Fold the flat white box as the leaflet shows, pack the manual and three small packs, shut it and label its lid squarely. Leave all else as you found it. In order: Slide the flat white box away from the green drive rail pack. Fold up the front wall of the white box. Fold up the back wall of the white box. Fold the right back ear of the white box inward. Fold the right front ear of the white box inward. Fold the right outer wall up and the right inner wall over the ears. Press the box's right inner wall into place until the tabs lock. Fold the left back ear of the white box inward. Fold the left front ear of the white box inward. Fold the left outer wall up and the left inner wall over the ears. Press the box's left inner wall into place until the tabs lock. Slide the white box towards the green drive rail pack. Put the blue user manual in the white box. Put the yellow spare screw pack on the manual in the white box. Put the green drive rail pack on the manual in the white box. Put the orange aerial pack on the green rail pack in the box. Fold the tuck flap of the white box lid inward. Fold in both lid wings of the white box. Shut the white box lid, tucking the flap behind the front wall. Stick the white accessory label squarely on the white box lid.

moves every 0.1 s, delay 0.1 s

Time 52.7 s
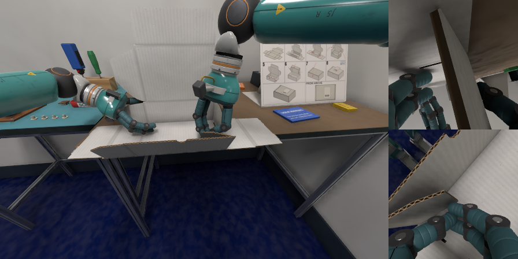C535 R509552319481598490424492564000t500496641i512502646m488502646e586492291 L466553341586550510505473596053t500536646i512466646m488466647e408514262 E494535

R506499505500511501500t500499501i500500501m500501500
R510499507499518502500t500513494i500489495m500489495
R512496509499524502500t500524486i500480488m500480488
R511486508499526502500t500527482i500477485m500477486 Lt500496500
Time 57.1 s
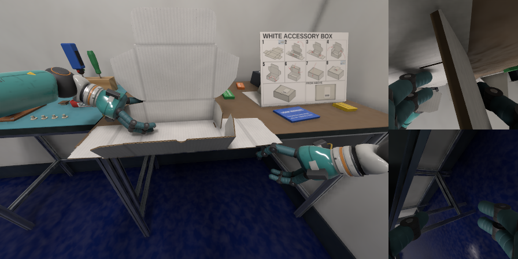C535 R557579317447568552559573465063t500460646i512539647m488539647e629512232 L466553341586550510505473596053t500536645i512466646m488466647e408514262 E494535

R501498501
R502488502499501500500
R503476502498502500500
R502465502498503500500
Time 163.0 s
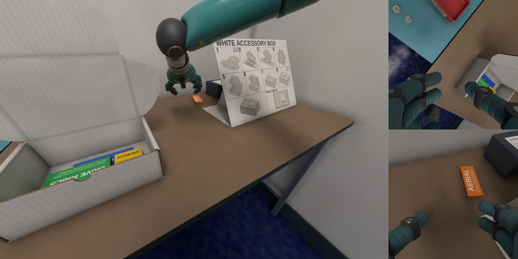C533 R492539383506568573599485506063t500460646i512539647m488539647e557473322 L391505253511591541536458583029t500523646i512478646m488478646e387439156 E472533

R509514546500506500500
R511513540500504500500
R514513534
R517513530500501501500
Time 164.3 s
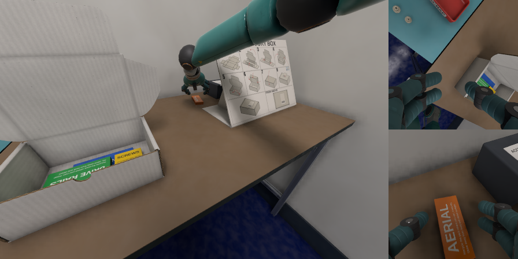C533 R503550413511568572599485498063t500460646i512539647m488539647e543485318 L391505253511590541536458583029t500523646i512478646m488478646e386439155 E472533

R500512500500501500500
R500511500
R500509500
R500506500
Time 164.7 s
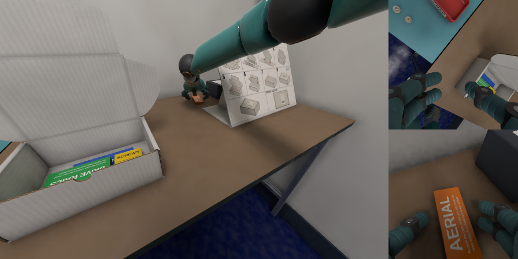C533 R503556413512569572599485498063t500460646i512539647m488539647e540489316 L391505253511591541536458583029t500523646i512478646m488478646e386439156 E472533

hold
hold
Rt500504500i500496500m500496500
Rt500512500i500488500m500488500
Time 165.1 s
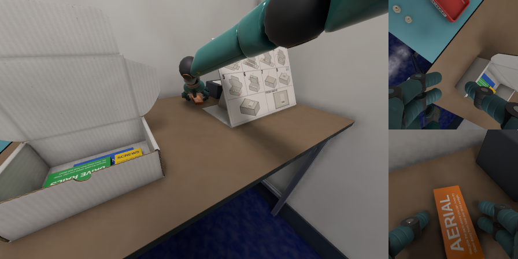C533 R503557413511568572599486498061t500461645i512539647m488539647e539490316 L391505253511590541536458583029t500523646i512478646m488478646e386439156 E472533

Ri500488500m500488500
Rt500512500i500488500m500488500
Rt500502500i500499500m500499500
Rt500505499i500496499m500496499
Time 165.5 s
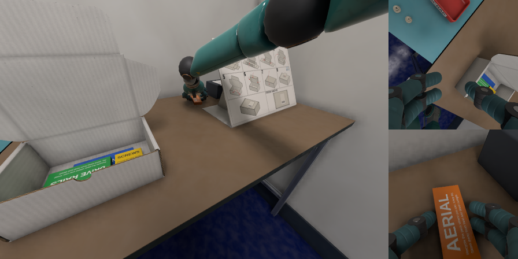C533 R503557413511568572599486498040t500470646i512527647m488527647e539490316 L391505253512591541536458583029t500523646i512478646m488478646e386439156 E472533

Rt500509498i500495499m500494499
Rt500511497i500493498m500492498
hold
Ri500496499m500492498
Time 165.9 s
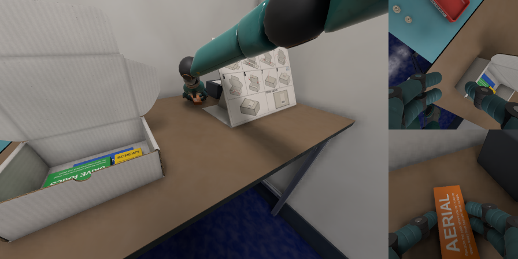C533 R503557413511568572599486498035t500473645i512522645m488526646e539490316 L391505253511591541536458583029t500523646i512478646m488478646e386439156 E472533

hold
hold
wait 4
R501494499
R501487497
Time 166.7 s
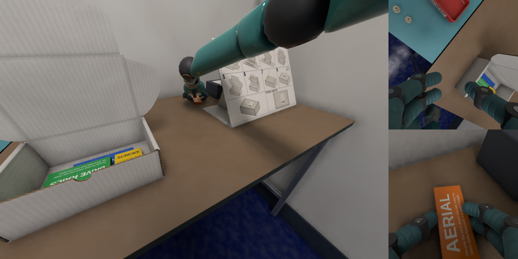C533 R504557412512569572599485498033t500473645i512519645m488527646e540490316 L391505253512591541536458583029t500523646i512478646m488478646e387439156 E472533

R499478493t500506499i500501500
R496475486t500503500i500503501m500494499
R486477478t500502500i500504501m500495499
R478483469500499500500t500503500i500503501
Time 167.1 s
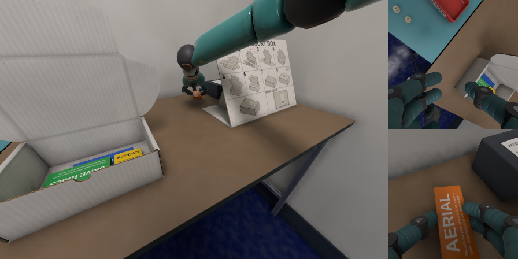C533 R502548408512568572599485498034t500472645i512521645m488527646e547484319 L391505253511590541536458583029t500523646i512478646m488478646e386439155 E472533

R478487460500497500500
R483486455500496500500t500504499
R489487452499495500500t500505499i500499500m500494499
R493487450499493500500t500506499
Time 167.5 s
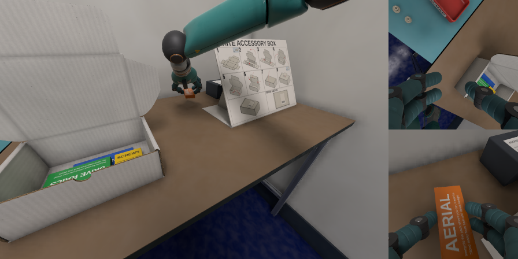C533 R494542390508568572599485503035t500472646i512523646m488527646e553477321 L391505253512590541536458583029t500523646i512478646m488478646e387439156 E472533

R496487450499492500500t500507499i500498500m500493499
R500487450498491500500t500507498i500498499m500492498
R506487450497489499500t500508498i500497499m500491498
R512488451496487499500t500507498m500490498e529482499
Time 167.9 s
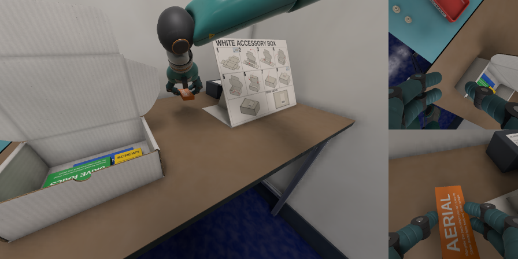C533 R493535365498570571597485518033t500474645i512520645m488527647e565470322 L391505253512590541536458583029t500523646i512478646m488478646e387439155 E472533

R515488452494486499500t500508498i500498500m500489498
R516487453494485499500
R513488452495482499500
R507490451495478499500
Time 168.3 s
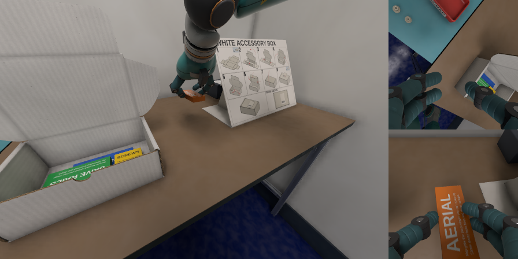C533 R499530346485574565591486538032t500474645i512519645m488527647e576464321 L391505253512590541536458583029t500523646i512478646m488478646e387439156 E472533

R495493453498473500500
R482495457501468502500e515494495
R474498460503465503500t500507498e510497497
R470498463504464504500e506500498
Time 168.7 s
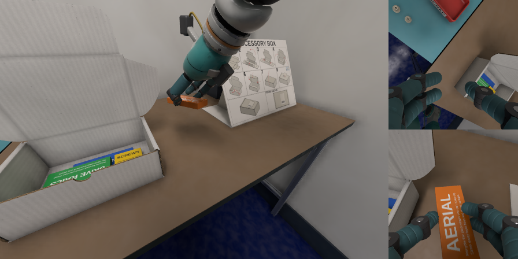C533 R494527326458575552567487573032t500474645i512518645m488527647e585461318 L391505253512590541536458583029t500523646i512478646m488478646e386439156 E472533

R468501464503465504500t500508498i500499500e499502501
R463500467503466504500e490501503
R457502472502469502500e476500507
R451503477501474501500e463498509
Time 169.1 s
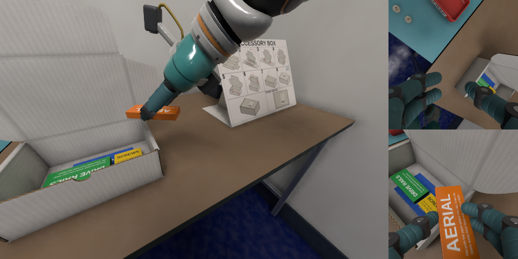C533 R478527310433569526522485596032t500474645i512518645m488527647e584461319 L391505253511590541536458583029t500523646i512478646m488478646e386439156 E472533

R448506481500477500500t500506498i500501500e453496508
R446505483500478501500t500507498e448491505
R450508484499480500500t500508498i500501500
R456513486499483500500i500499500m500489497
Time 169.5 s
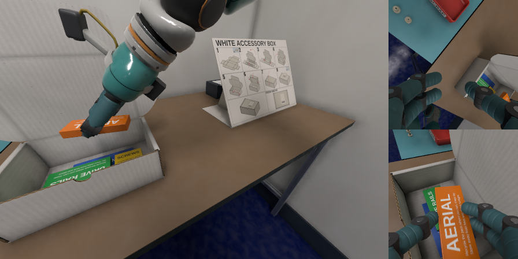C533 R453530300428569499484485598032t500474645i512518645m488527647e558457322 L391505253511591541536458583029t500523646i512478646m488478646e386439156 E472533

R468520491500489500500
R480529494500494500500
R489529496t500507498i500501500
R494524498t500504499i500503501m500492498
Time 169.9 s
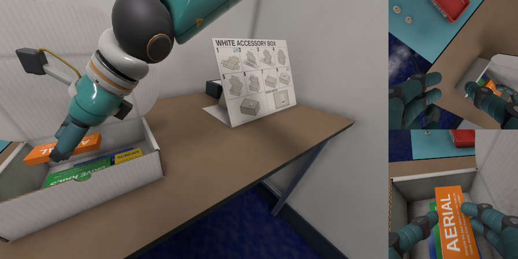C533 R442540297428569490473486595031t500474645i512517645m488527647e547460321 L391505253511591541536458583029t500523646i512478646m488478646e387439156 E472533

R498513500t500503499i500504501
R500505500
hold
R500500500t500505499m500493499
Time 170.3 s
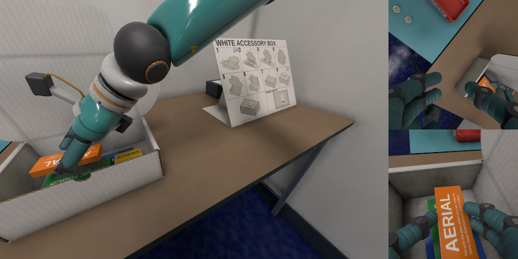C533 R441545297428569490473485595034t500472646i512521646m488526647e545467321 L391505253511590541536458583029t500523646i512478646m488478646e387439156 E472533

hold
hold
hold
R500499500
hold
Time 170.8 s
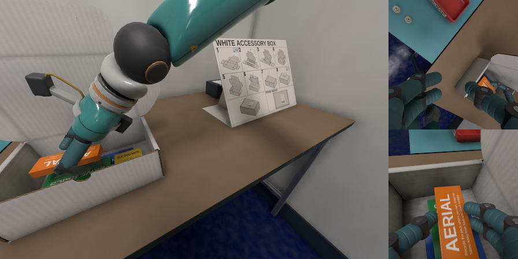C533 R441544297428569490473485595034t500473646i512521646m488526647e545467321 L391505253511591541536458583029t500523646i512478646m488478646e386439156 E472533

hold
hold
R501506500
R501512500
R501515500
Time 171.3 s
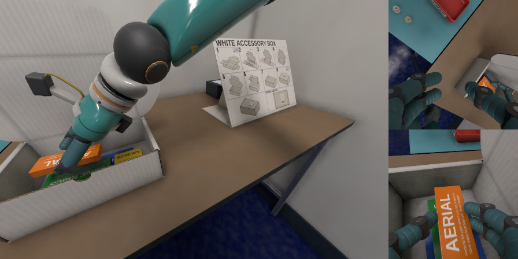C533 R442546297428569490473486595034t500473646i512521646m488526647e545470321 L391505253511590541536458583029t500523646i512478646m488478646e386439156 E472533

R501513500t500503500m500495499
R500508500t500501500m500498500
Rt500499500i500501500m500501500
R500500500t500498500i500503500m500502500
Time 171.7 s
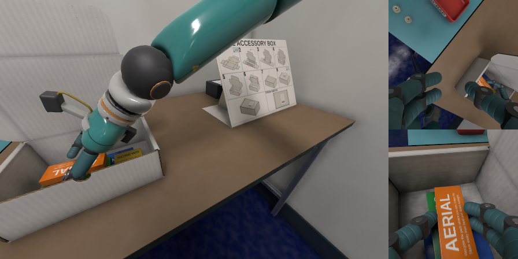C533 R442551297428569490473486595035t500472646i512521646m488527647e545473321 L391505253511591541536458583029t500523646i512478646m488478646e386439155 E472533

Rt500497500i500504500m500503500
Rt500496500i500505500m500504500
Rt500494500i500510501m500507500
Ri500509501
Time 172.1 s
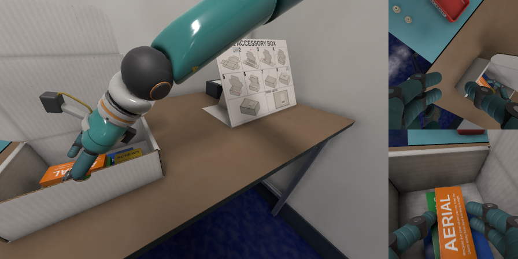C533 R442551296428569490473485595041t500469646i512525646m488529647e546473321 L391505253511591541536458583029t500523646i512478646m488478646e387439156 E472533

Ri500507500m500504499
Ri500504500
hold
hold
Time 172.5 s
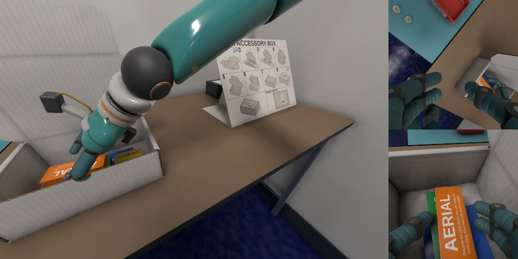C533 R442551297428569490473485595053t500464646i512534647m488535646e546473321 L391505253511591541536458583029t500523646i512478646m488478646e386439156 E472533

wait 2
R500488500 L502499503502509503500t500504500i500496500m500496500
R500475500e500475501 L505497507504519506500
R501465499e500464500 L508495510505528509500
R502461500499501500500t500505499i500496500m500496500e503461499 L510494513506535511500
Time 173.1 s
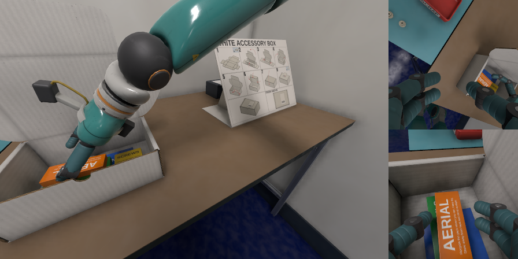C533 R442543297428569491474485595053t500464646i512534647m488535646e546464321 L392504255514590542554458573035t500527646i512475646m488475646e383447157 E472533

R509461504493507499500t500512499i500488500m500488500 L511494515507538511500
R518465509487514498500t500511500i500489500 L511494515508539512500e489530519
R526471514481519498500t500502500i500498500m500499500 L511494514508539512500
R531477517477523497500t500506499i500496499m500496499 L511493514508538512500
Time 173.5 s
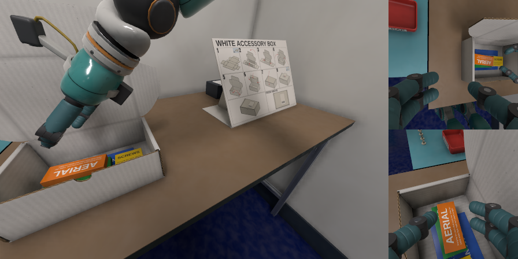C533 R446529298428569492484495599036t500473645i512526647m488527646e552454321 L397502261521589541587464533036t500527646i512474646m488474646e379460163 E472533

R532481517476525497500t500501500i500499500m500499500 L511495515507538512500
R531479517476525497500t500505499i500496499m500496499 L510494515507537512500
R532480517476525497500t500506498i500495499m500495499e536483493 L508495512506530510500
R532479517476525497500t500500501i500500501m500501500 L506497508504522507500
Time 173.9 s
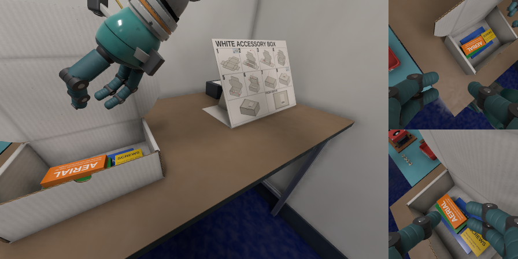C533 R460519306428569494521530593031t500476645i512523646m488524646e569448319 L401499267528589536595480475037t500527646i512474646m488474646e376469175 E472533

R532480517476525497500t500502500i500499500m500499500 L503498503502512503500
R532478518476525497500t500497501i500501501m500500501
R532480517476524497500 L500500500
R530480517476524497500
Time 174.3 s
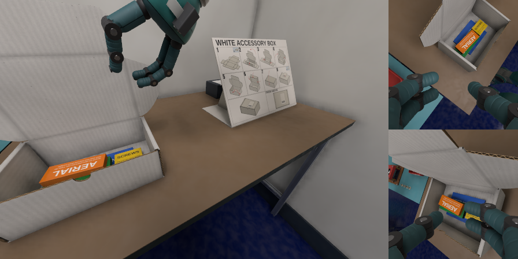C533 R474509314429570496554558561027t500479645i512522646m488523646e585442315 L403498269530589534589488455037t500527646i512474646m488474646e375471180 E472533

R526479519475524497500
R520478522474524498500
R509476527472522499500
R497475530471519500500
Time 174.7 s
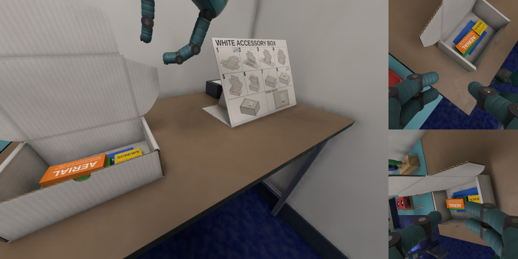C533 R486500322430571495570570512029t500477645i512522647m488522646e597440309 L403498269530589534589487456037t500527646i512474646m488474646e375471180 E472533

R485474533470517501500e479502511
R477472536469515503500e470504515
R473471537468515504500e465507516
R473473537468516503500e463509515
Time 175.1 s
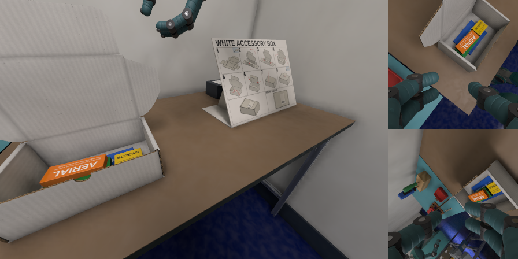C533 R480488337426565483566565462029t500477645i512522647m488522646e590442313 L403498269529589534589487456037t500527646i512474646m488474646e375471180 E472533

R473471538469516504500e461508513
R473473538469516504500
R473473537470516504500
R475474536471515504500
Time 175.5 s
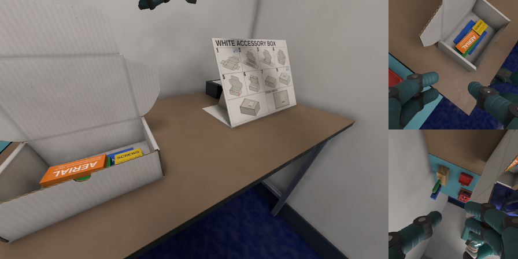C533 R467473355416547472547535419029t500477645i512522647m488522646e567447320 L403498269530589534589487456037t500527646i512474646m488474646e375471180 E472533

R481480529476512503500
R486486521484509502500
R493492512492505501500
R498497504
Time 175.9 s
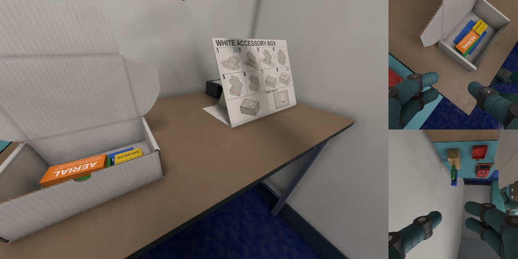C533 R459465366410535473532508406029t500477645i512522647m488522646e553450320 L403498269530589534589487456037t500527646i512474646m488474646e375471180 E472533

hold
hold
hold
hold
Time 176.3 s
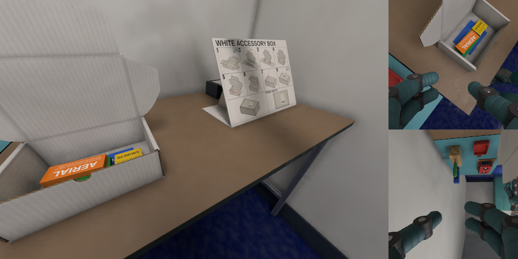C533 R459465366410535473532508405029t500477645i512522647m488522646e553450320 L403498269530589534589487456037t500527646i512474646m488474646e375471180 E472533

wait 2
B496500500
R500501500 B485500500
B470501500
B456501500
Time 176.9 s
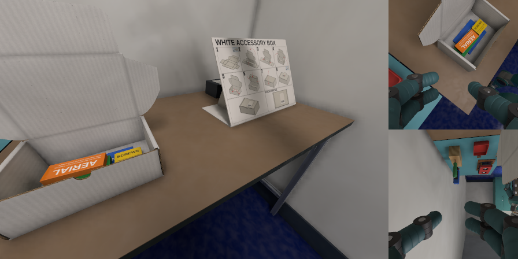C533 R459465366410535473532507405029t500477645i512522647m488522646e553450319 L403498269530589533589487456037t500527646i512474646m488474646e376471179 E472533

B447501500
B444501500
B448501500
B457501500
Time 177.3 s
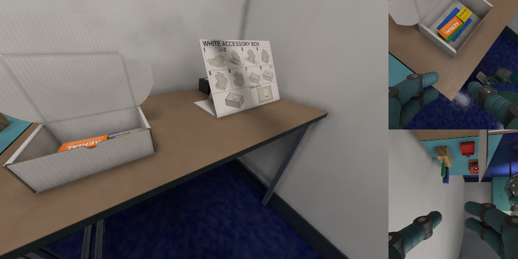C533 R459465366410535473532508405029t500477645i512522647m488522646e553450321 L403498269530589534589487456037t500527646i512474646m488474646e375471180 E472533

B469501500
B485501500
hold
hold
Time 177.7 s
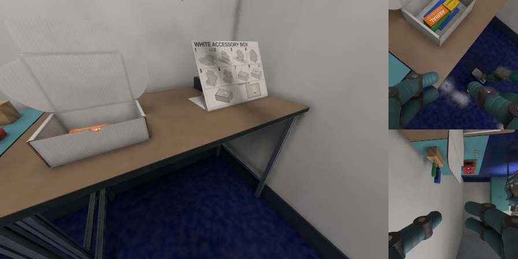C533 R459464366410535473531508405029t500477645i512522647m488522646e552450321 L403498269529589534589488456037t500527646i512474646m488474646e375471181 E472533

R499502503
hold
hold
hold
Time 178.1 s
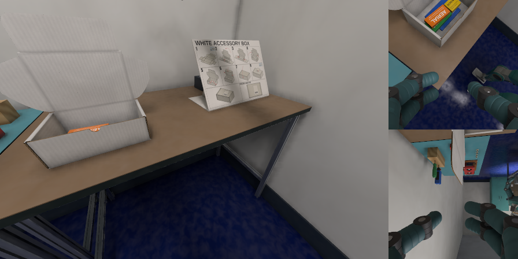C533 R459465366410535473532508405029t500477645i512522647m488522646e553450320 L403498269530589534589487456037t500527646i512474646m488474646e375471180 E472533

hold
hold
hold
hold
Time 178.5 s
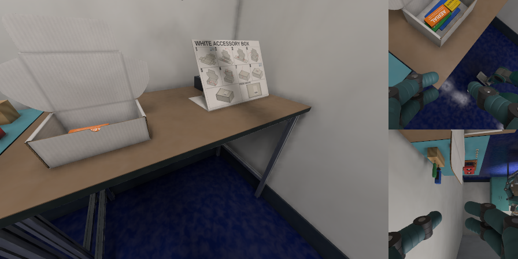C533 R459465366410535473531508405029t500477645i512522647m488522646e553450320 L403498269530589534589487456037t500527646i512474646m488474646e375471180 E472533

R499508501499500500500e501508504 L500506500499500500500
R498521503498500499500e506521510 L499517501498500499500e497514503
R499531504e513532516 L499526502e494522504
R500528503e517535516 L500526501e494524501
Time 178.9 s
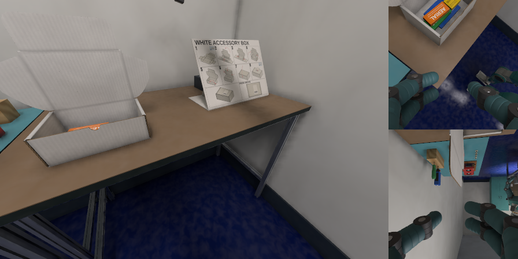C533 R458469367411535472532505405029t500477645i512522647m488522646e555455324 L403500269531590532589485456037t500527646i512474646m488474646e374473181 E472533

R501520500e516532513 L501522499500500500500e495521500
R501515498e513528510 L500518499e496518500
R501513499e510526509 L500516500e496517500
R500513499e508527508 L500516500501500501500e497519500
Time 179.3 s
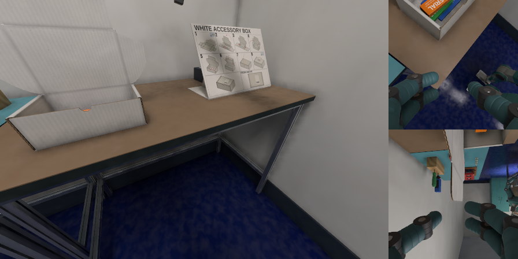C533 R458467368411535472532506405029t500477645i512522647m488522646e559455329 L402498270531590532589485456037t500527646i512474646m488474646e372469182 E472533

R501513498501500501500e507530507 L500515499e497521500
R501507498e506527505 L500511499501500500500e498519500
R501500499501500501500e503519504 L500504500501500500500e498513501
R500498499e500510502 L501500500501500500500e499507501
